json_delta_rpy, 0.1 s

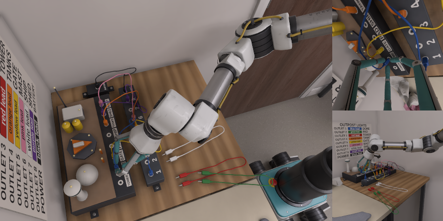R 784 -210 81, 53 2 -85, -39 89 -22, 18, tips 0 -15 200, 13 7 200, -13 8 200. Base. Camera 756 39 802, -20 -47 -86, -95 32 5

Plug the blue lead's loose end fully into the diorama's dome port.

{"arm": {"position": {"x": 1.1, "y": 0.5, "z": 3.3}, "rotation": {"roll": -0.8, "pitch": -0.2, "yaw": -0.3}, "grip": 0.11, "thumb": {"thumb_x": 0.0, "thumb_y": 1.1, "thumb_z": 0.1}}}
